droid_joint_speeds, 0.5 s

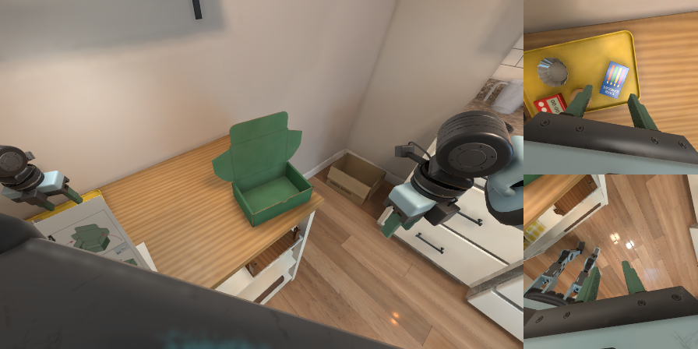R joints 84 44 -69 117 86 -105 36, 386 -190 225, 1 0 -100, 57 -82 0, 40. L joints 103 97 -112 85 86 -62 23, 309 700 101, 17 11 -98, 55 -83 0, 64. Torso joints 515. Base. Head 15 44. Camera 94 21 593, 69 19 -69, 26 -97 0

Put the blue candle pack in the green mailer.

[0.00, 0.00, 0.00, 0.00, 0.00, 0.00, 0.00, 0.64, -0.28, -0.29, -0.24, -0.33, 0.34, 0.49, -0.35, 0.42, 0.000, 0.000, 0.000, 0.000, 0.00, 0.00]
